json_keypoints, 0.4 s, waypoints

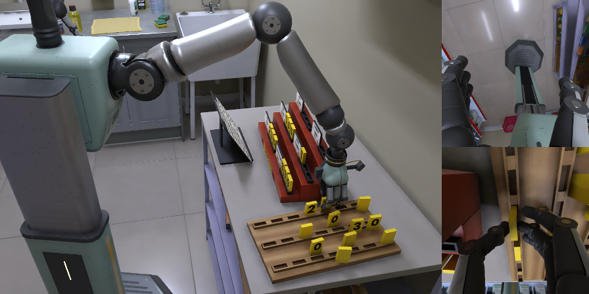R 55 -765 77, 0 -1 -100, -94 -35 1, 6, tips 0 -15 145, 23 18 147, 0 8 147, -23 18 147. L 381 150 433, 0 0 -100, 0 -100 0, 126, tips 0 76 145, 23 -74 147, 0 -74 147, -23 -74 147. Base. Camera -849 -524 890, 82 8 -57, 9 -100 0
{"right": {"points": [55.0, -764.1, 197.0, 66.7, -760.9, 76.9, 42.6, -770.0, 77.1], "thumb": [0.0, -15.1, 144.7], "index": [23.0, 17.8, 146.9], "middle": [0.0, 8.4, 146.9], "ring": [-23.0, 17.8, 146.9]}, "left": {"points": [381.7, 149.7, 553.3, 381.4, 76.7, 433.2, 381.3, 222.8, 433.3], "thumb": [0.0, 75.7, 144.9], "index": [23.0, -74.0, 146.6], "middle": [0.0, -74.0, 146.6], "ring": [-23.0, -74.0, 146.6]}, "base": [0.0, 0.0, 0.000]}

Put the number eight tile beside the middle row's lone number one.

{"right": {"points": [73.2, -756.9, 276.6, 82.7, -758.5, 156.6, 62.8, -756.8, 156.7], "thumb": [0.0, -9.4, 142.4], "index": [23.0, 18.4, 146.6], "middle": [0.0, -0.4, 143.2], "ring": [-23.0, 18.4, 146.6]}, "left": {"points": [381.7, 150.3, 553.2, 381.5, 77.1, 433.3, 381.4, 223.2, 433.1]}}
